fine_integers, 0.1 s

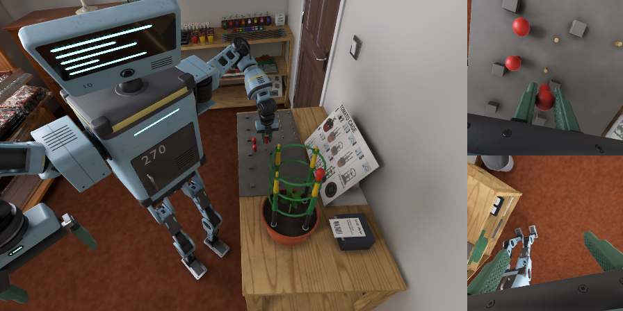R 375 -376 557, 3 0 -100, 0 -100 0, 110. L 141 506 95, 0 0 -100, 64 77 0, 25. Base. Camera 730 -242 973, -53 45 -72, 71 70 -9
37484,-37565,55697,-31406,15,-507,11000,14142,50575,9529,-10670,-29508,-4,2479,0,0,0

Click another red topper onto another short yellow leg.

37467,-37548,55759,-31404,14,-520,11000,16378,49000,14010,-10685,-29499,17,2187,-2,2,-1
